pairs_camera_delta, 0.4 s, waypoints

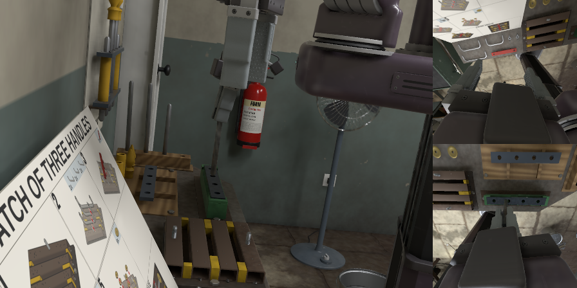R 9 -62 1078, -29 94 18, -27 -26 93, 11. L 35 -82 588, -14 96 23, 29 -18 94, 94. Camera 386, 13 -97 -23

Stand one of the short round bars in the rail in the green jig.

R: position x=+13 y=+22 z=-47 rotation rx=+0.2 ry=-7.8 rz=-1.4 grip=-11 | L: position x=+0 y=+0 z=+0
